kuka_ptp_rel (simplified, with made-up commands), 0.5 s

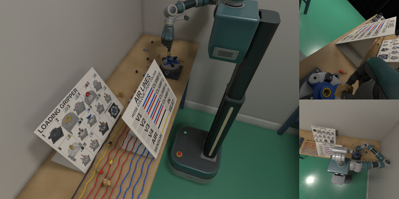R joints 50 75 -67 121 107 -64 -67, 349 -180 183, 1 0 -100, -22 98 0, 2, tips 15 36 124, 15 61 125, 7 45 63, -10 43 56, -22 42 51. Torso joints 812. Base. Camera 95 901 884, 23 -64 -73, -94 -34 0

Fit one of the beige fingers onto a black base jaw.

PTP_REL {A1 -1.38, A2 -5.05, A3 -2.08, A4 2.40, A5 -3.25, A6 -3.75, A7 -4.60}
GRIP(0.0)
